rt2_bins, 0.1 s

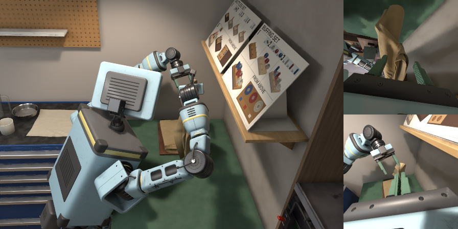R 522 1 536, 57 76 -31, 82 -53 21, 5. L 571 144 443, 4 -78 -63, 98 -11 19, 70. Base. Camera -190 -1099 1241, 40 73 -56, 89 -45 4

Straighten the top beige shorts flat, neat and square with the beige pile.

0 128 128 128 128 128 128 255 129 128 126 123 131 126 93 128 128 128
